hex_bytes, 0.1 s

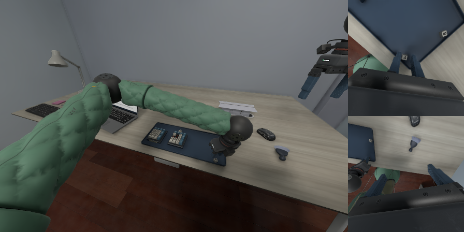R 497 148 374, 0 100 0, 100 0 6, 110. L 199 442 372, -8 96 28, 97 0 25, 26. Camera 1240, 0 53 85, 100 0 0

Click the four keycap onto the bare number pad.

8017FF8008008008000007F17FE84C7FA800815C37
